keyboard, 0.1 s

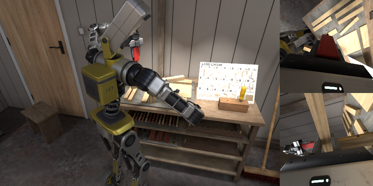R 117 651 1184, -26 -2 96, 0 100 2, 30. L -53 487 1318, 0 100 -1, 86 0 51, 42. Base. Camera 1620, -2 53 85, 100 4 0

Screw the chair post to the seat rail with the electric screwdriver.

R> x10 L> d15 r9 s17 x10
